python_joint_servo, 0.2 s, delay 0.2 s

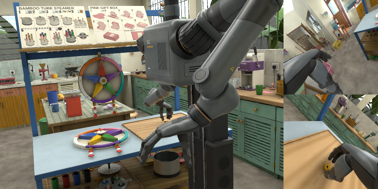R joints -36 19 60 58 4 -65 98, -254 -685 863, 0 0 -100, -98 -21 0, 35, tips 16 21 124, 26 72 124, 6 73 125, -13 40 66. L joints 49 134 -97 134 -159 -17 -123, 300 368 1083, 18 -10 -98, -86 47 -20, 96, tips 17 13 122, 29 -106 123, 6 -107 125, -18 -107 121. Torso joints 852. Base. Camera 602 953 1381, -38 -91 -18, -92 39 -7
right.servo_j([-0.634, 0.327, 1.052, 1.015, 0.076, -1.139, 1.703])
right.gripper.move(0.035)
right.move_thumb(0.016, 0.021, 0.124)
right.move_index(0.026, 0.072, 0.124)
right.move_middle(0.006, 0.073, 0.125)
right.move_ring(-0.013, 0.040, 0.066)
left.servo_j([0.847, 2.346, -1.699, 2.341, -2.780, -0.304, -2.152])
left.gripper.move(0.096)
left.move_thumb(0.017, 0.013, 0.122)
left.move_index(0.029, -0.106, 0.123)
left.move_middle(0.006, -0.107, 0.125)
left.move_ring(-0.018, -0.107, 0.121)
torso.move(0.852)
base.move(0.000, 0.000, 0.000)

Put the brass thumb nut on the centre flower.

right.servo_j([-0.609, 0.348, 1.037, 0.937, 0.075, -1.083, 1.711])
right.move_index(0.026, 0.073, 0.124)
